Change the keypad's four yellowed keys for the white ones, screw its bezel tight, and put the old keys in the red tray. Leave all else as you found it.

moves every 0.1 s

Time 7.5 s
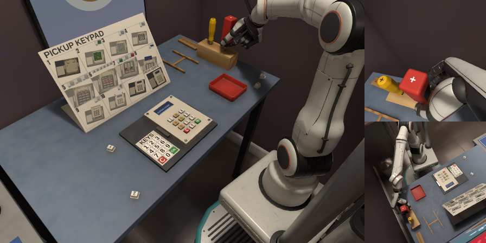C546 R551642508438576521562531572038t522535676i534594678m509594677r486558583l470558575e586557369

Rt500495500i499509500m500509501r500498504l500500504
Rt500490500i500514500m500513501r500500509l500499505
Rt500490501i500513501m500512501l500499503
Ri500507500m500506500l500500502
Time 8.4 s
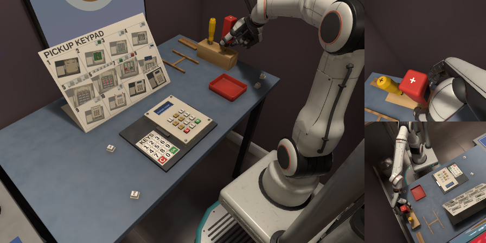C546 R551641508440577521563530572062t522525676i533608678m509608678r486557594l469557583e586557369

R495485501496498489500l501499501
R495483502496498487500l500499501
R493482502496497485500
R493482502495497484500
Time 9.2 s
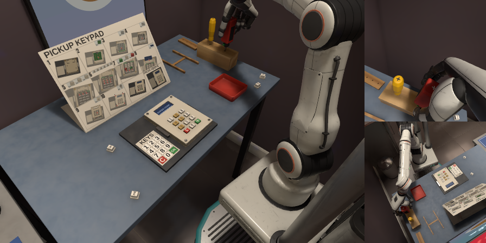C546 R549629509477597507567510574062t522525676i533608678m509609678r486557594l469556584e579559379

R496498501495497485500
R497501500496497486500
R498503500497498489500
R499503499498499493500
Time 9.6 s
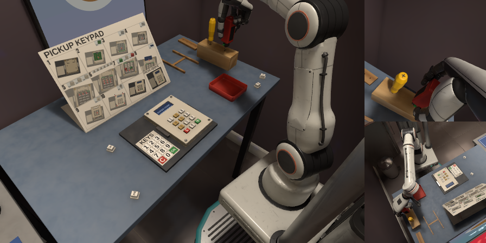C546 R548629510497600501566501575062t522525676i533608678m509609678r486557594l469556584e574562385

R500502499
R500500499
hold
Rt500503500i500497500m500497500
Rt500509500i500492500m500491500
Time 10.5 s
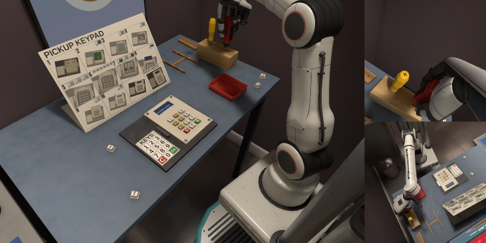C546 R548630510500600501565500576039t522536677i534598678m509595678r486557594l469556584e574563386

Rt501512496i499492498m500495497r500501497l501500499
Rt502526492i498484496m500489494r500500496l501501496
R500499499i499487497r500500496
R501494499t502527493i499486497m499488496r500500496l501501496
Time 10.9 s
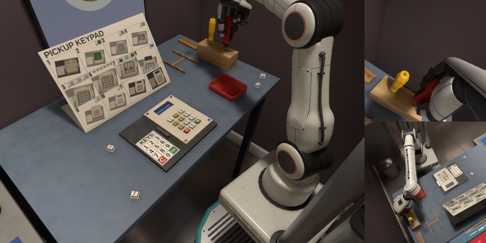C546 R548630510500600501565500576037t522537676i534596678m509594677r486557590l470556581e574563386

R501489499t503530491i498484496m499486495r500500496l501501497
R501485499t503532490i498483496m499485494r500500496l501501497
R500483499t503535488i497481495m499483493r500501496l500501497
R500475499t504537488m499482493r499501496l500500497
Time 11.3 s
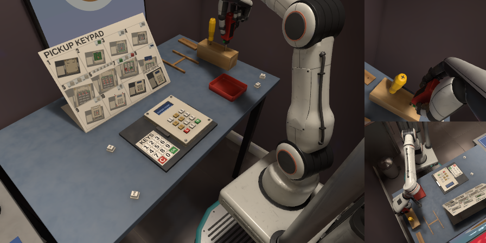C546 R548625510500600501565500576036t521538676i534596678m509594677r486557586l470558577e574562386

R500467499499500500500r499501496l500501497
R501463499i498480494r499501496l500501497
R501467499
R501480499
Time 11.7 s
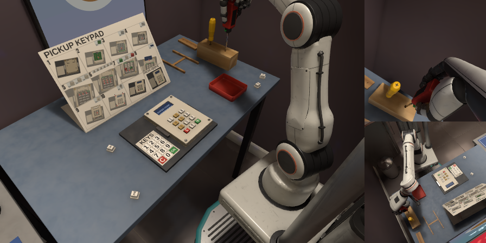C546 R548611509500600500566500576036t521538676i534596678m508593678r486558581l469559573e573563388

Rt504537487r500502499l500501499
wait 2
Rr500502499
hold
R501497499
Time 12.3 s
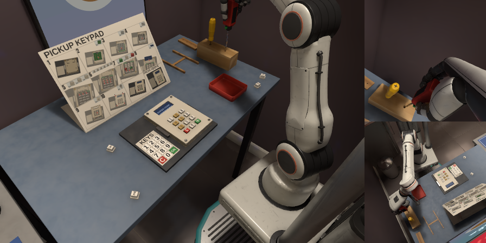C546 R548610509500600500565500576036t521538676i534596678m508594678r486561580l469560572e573563388

R501497498
hold
hold
R500497498
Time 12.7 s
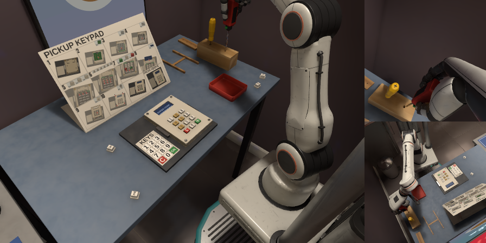C546 R548610509500600500565500576036t521538676i534596678m508594678r486561579l469560572e573563388

R496494494
R491491488
R483491479
R476493471
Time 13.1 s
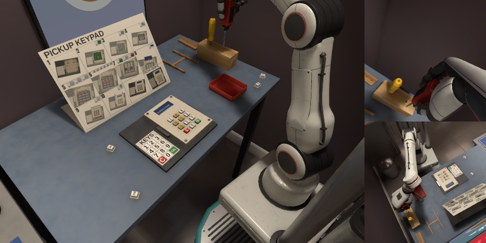C546 R543607503499600500565500576036t521538676i534596678m508594678r486561579l469560572e573562385

R468496463
R465498460
R463500457
R464501458
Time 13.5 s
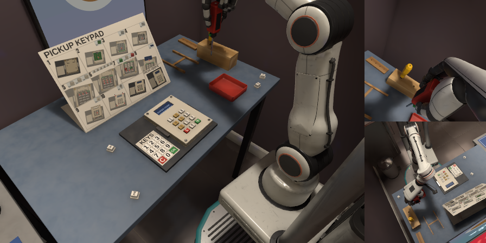C546 R528607485500600501566499576036t521538676i534596678m508594678r486561579l469560572e572559376

R464502457
R464503457499499500500
R464504457
R464504458
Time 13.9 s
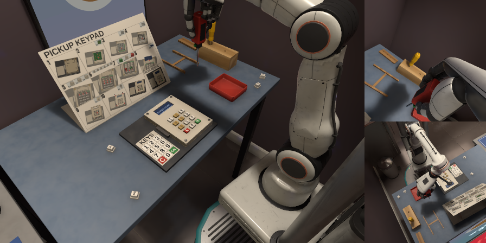C546 R512609467500600502565498576036t521538676i534596678m508594678r486561579l469560572e572558369

R463505458
R463506458
R464508458
R465508459
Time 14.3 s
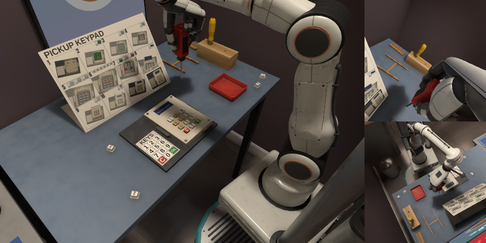C546 R496612449500600502565498576036t521538676i534596678m508594678r486561579l469560572e568558367

R468509463
R474510469
R482511479
R490510487
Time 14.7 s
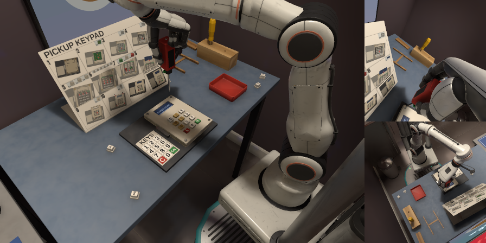C546 R486617437500600502565499576036t521538676i534596678m508594678r486561579l469560572e563559365

R497507495
R500504499
R501502500
R502501500
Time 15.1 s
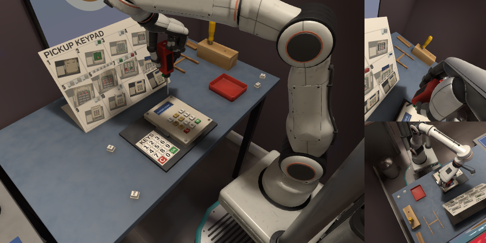C546 R485619436500600501565500576036t521538676i534596678m508594678r486561579l469560572e562560365

hold
hold
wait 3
R502498501t505537487i497480494
hold
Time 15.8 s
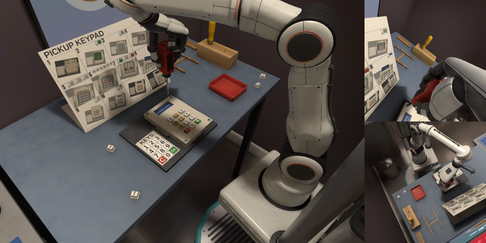C546 R485619436500600501565500576036t522538676i534596678m508594678r486561579l469560572e563560365

hold
hold
R506496501
R511495503501501499500
R509497502
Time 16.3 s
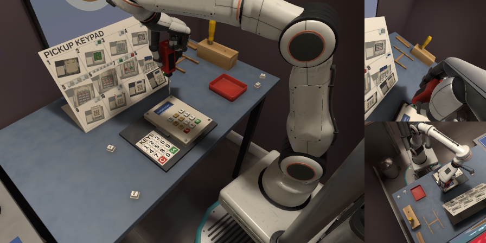C546 R487619437500600501565499576036t522538676i534596678m508593678r486561579l469560572e564559365

R504500500500500500500
hold
hold
R501498500
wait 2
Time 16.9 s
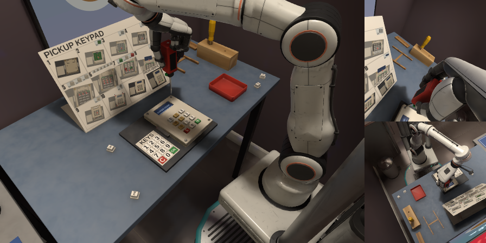C546 R488619437500600501565499576036t522538676i534596678m508593678r486561579l469560572e564559365

R501499500
R500501500500500499500
R500504499
R500506499
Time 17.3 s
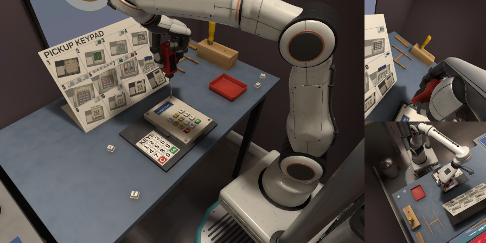C546 R487621437501600501565498576036t522538676i534596678m508593678r486561579l469560572e563559365

R502507500
R502507500
hold
R501503499
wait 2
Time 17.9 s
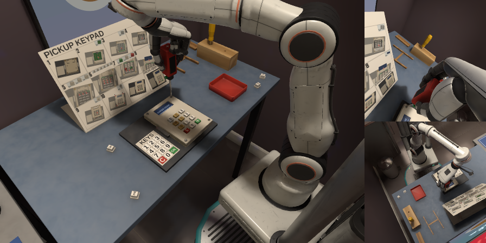C546 R488623437501600501565498576036t522538676i534596678m508594678r486561579l469560572e564559365

hold
hold
hold
hold
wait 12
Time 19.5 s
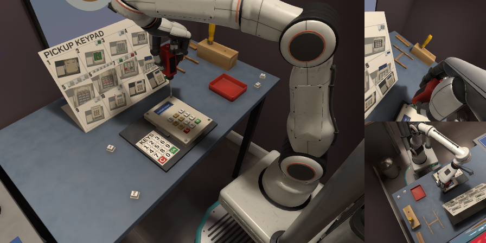C546 R488623437501600501565498576036t522538676i534596678m508594678r486561579l469560572e564559365

hold
hold
Rt504536488i497479494m500483493
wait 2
R502500500
R502497500500501500500
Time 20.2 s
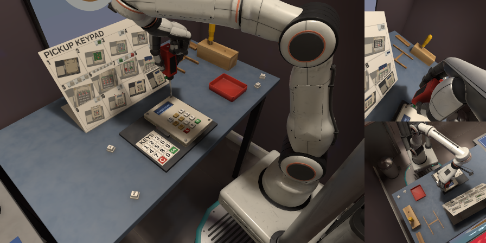C546 R488623437501600501565498576036t521538676i534596678m509594678r486561579l469560572e564559365

R501496500500507500500
R501496500500513500500
R501496501500516500500
R502495501500517500500
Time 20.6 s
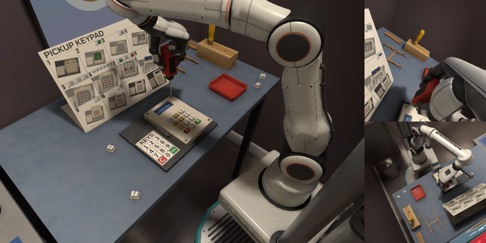C546 R488623437501600501578498562036t519538676i534595678m510594678r486561579l469560572e559561368

R502495500500515500500t508537488
R502495500500513500500
R502494500500511500500
R502493501500509500500
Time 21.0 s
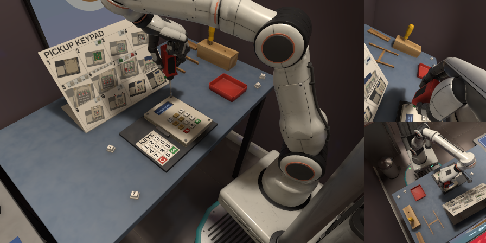C546 R488623437502600501588498547036t519538676i534595678m510594678r486561579l469560572e554564371

R502494500500506500500
hold
Rt510537487m499481492
hold
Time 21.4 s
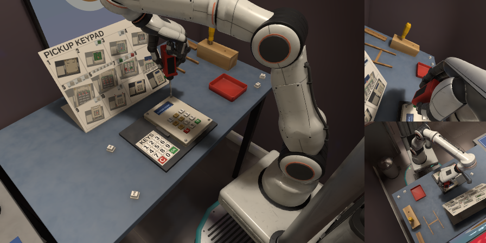C546 R488623437502600501589498545036t520537676i534595678m510594678r486561579l469560572e552565372

R502494500500502500500
R502494500500506500500
R502495501500509500500t505537487i497481494m498482492
R502495501500507500500
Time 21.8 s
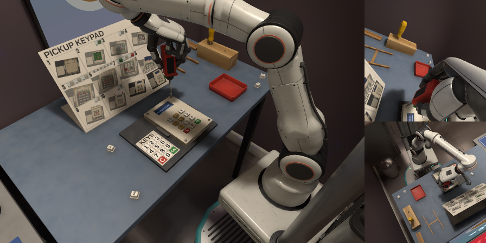C546 R488623437502600501593498537036t518538676i534595678m510594678r486561579l469560572e551566373

hold
hold
R503495499499506500500
R503494500499510500500
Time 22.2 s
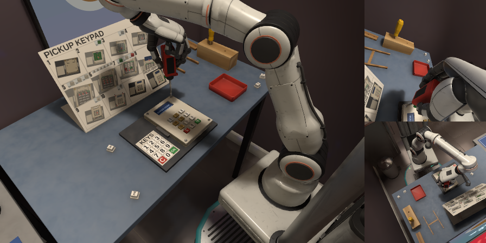C546 R488623437502600501595498532036t518538676i534595678m510595678r486561580l469560572e549567374

hold
R503495500500503500500
R503495499
hold
